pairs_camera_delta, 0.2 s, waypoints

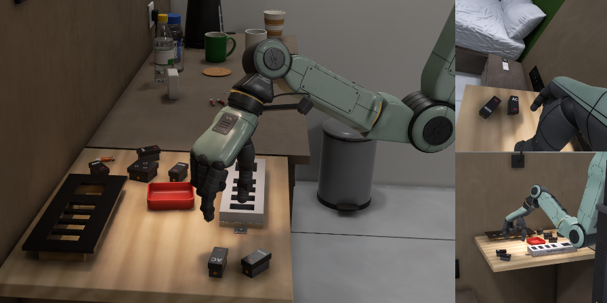R -4 91 1109, -2 91 41, -66 30 -69, 45, tips 20 11 149, 20 98 150, 7 52 90, -14 49 80. Base. Camera 625, 2 -91 -40

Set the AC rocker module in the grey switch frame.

position x=-6 y=+16 z=-34 rotation rx=-0.3 ry=-14.9 rz=-7.1 grip=-1 thumb thumb_x=-1 thumb_y=+1 thumb_z=+0 index index_x=+0 index_y=+1 index_z=+0 middle middle_x=+0 middle_y=+0 middle_z=-1 ring ring_x=+1 ring_y=+0 ring_z=+0 | base forward=+0 left=+0 turn_left=+0.0
